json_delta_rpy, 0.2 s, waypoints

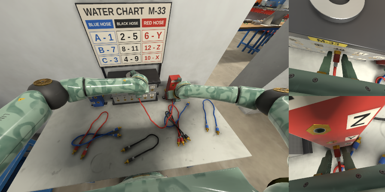R 565 -254 58, 52 0 -85, 0 -100 1, 26. L 566 -21 135, 57 0 -82, -1 -100 0, 26. Base. Camera 135 -9 581, 66 -8 -75, -12 -99 0

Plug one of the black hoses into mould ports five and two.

{"right": {"position": {"x": -9.9, "y": 1.2, "z": 30.0}, "rotation": {"roll": 0.0, "pitch": -0.2, "yaw": 0.0}}, "left": {"position": {"x": -9.9, "y": 1.2, "z": 20.0}, "rotation": {"roll": -0.1, "pitch": -0.1, "yaw": -0.1}, "grip": 0.26}}
